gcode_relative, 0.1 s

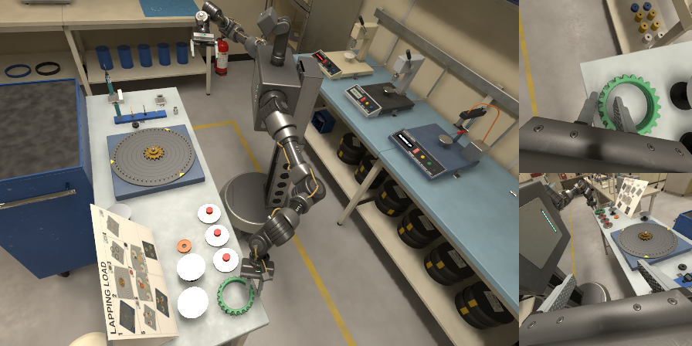R 390 -198 329, -12 87 -48, 99 16 4, 110. L 160 904 59, 6 49 -87, 99 -13 0, 30. Base. Camera 306 1244 1093, -15 -65 -75, -99 6 14

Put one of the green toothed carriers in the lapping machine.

T2 G91 G1 X0.4 Y0.1 Z-6.5
